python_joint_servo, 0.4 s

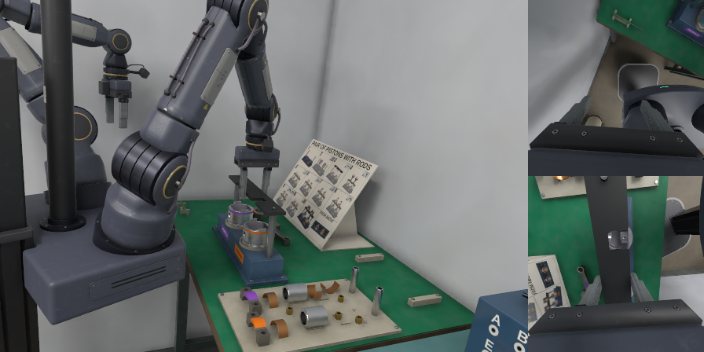R joints -22 26 -7 111 -21 50 -35, 409 -136 174, 1 0 -100, -91 42 -1, 50. L joints -1 -27 4 128 -18 81 3, 214 264 305, 0 -1 -100, -9 -100 1, 91. Torso joints 551. Base. Camera -308 -835 484, 71 66 -25, 70 -71 10
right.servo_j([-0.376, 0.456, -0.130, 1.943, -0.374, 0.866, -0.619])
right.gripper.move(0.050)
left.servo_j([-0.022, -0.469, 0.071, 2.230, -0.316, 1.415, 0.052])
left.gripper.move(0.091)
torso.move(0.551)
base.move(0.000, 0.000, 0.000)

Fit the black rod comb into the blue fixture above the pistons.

right.servo_j([-0.374, 0.464, -0.131, 1.946, -0.376, 0.855, -0.616])
right.gripper.move(0.068)
